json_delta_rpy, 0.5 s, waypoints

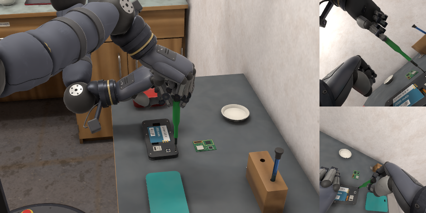R 491 -151 1022, 4 1 -100, 100 -5 4, 2, tips 18 35 124, 16 59 125, 6 45 63, -10 43 56, -22 42 50. L 484 -37 962, 84 25 -49, -51 3 -86, 0, tips 21 -44 80, 18 -48 125, 6 -43 74, -10 -40 67, -22 -39 60. Base. Camera 509 -868 1489, -6 83 -56, 100 7 -1

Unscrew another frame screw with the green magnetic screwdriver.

{"right": {"position": {"x": -0.1, "y": -1.2, "z": -4.1}, "rotation": {"roll": 0.0, "pitch": 0.3, "yaw": 12.4}, "grip": 0.00, "thumb": {"thumb_x": -0.1, "thumb_y": 25.2, "thumb_z": -10.2}, "index": {"index_x": 4.9, "index_y": -26.5, "index_z": -12.5}, "middle": {"middle_x": 0.0, "middle_y": 0.0, "middle_z": -0.1}, "ring": {"ring_x": -0.4, "ring_y": -0.5, "ring_z": -0.2}, "little": {"little_x": 0.4, "little_y": 0.0, "little_z": -0.1}}, "left": {"position": {"x": 0.6, "y": -0.3, "z": -0.3}, "thumb": {"thumb_x": 0.1, "thumb_y": 0.3, "thumb_z": -0.5}, "index": {"index_x": -0.4, "index_y": 0.3, "index_z": -0.3}, "middle": {"middle_x": 0.0, "middle_y": 0.2, "middle_z": 0.5}, "ring": {"ring_x": 0.0, "ring_y": 0.0, "ring_z": -0.1}, "little": {"little_x": 0.3, "little_y": -0.2, "little_z": 0.1}}, "base": {"forward": 0.2, "left": 0.0, "turn_left": 0.0}}
